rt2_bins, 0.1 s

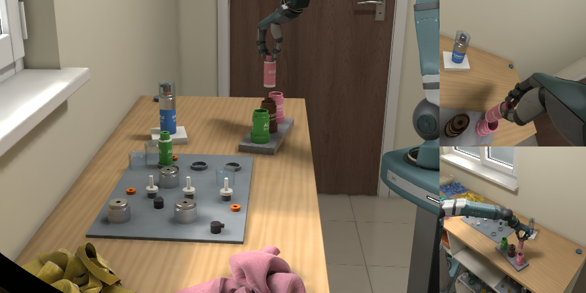R 221 -498 1032, 1 0 -100, 27 -96 0, 15, tips 16 30 124, 24 59 126, 6 60 126. Base. Camera 1145 991 1411, -42 -83 -35, -89 46 -1

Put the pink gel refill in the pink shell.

0 125 128 123 128 128 128 253 128 128 128 128 128 128 128 128 128 128 128 128
